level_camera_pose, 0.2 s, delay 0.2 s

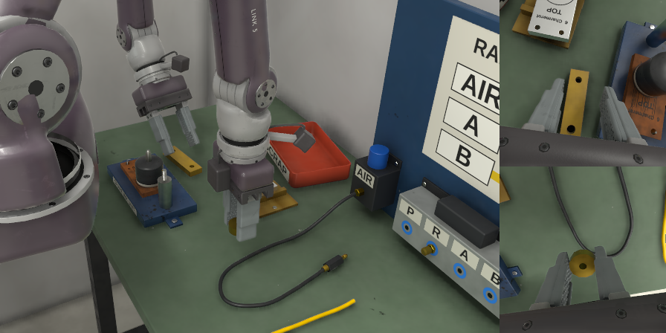R 5 552 684, 0 100 0, 46 1 -89, 30. L -111 595 971, 38 79 -49, -79 0 -62, 45. Base. Camera 1424, 2 55 83, 100 -3 0
R501638421500600500546501411030 L472649493538579451421500438045 B500500500

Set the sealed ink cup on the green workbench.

R501638421500600501546501411000 L466633478535577447416500445045
